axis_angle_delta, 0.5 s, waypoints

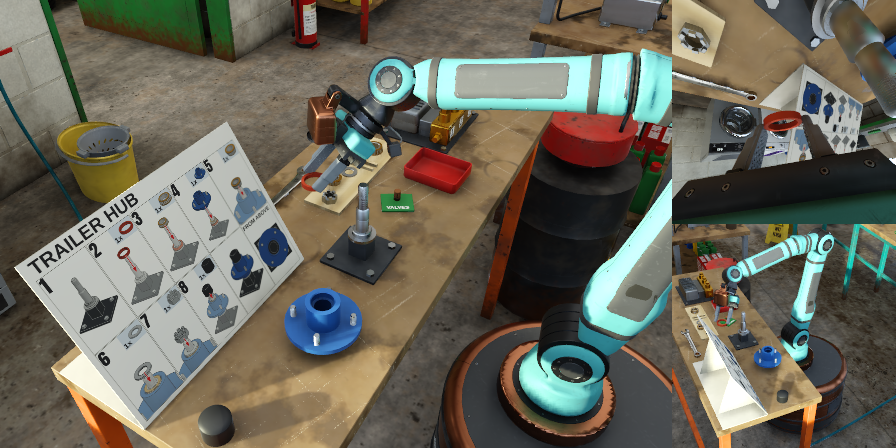R 483 367 1011, 23 65 -72, -94 33 0, 48. Base. Camera -230 868 1644, 60 -46 -65, -61 -79 -1

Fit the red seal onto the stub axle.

position: -7.5 -2.8 6.6; rotation: 0.01 -0.01 -1.00 21.1; gripper: 3.8
base: 0.0 0.0 0.0
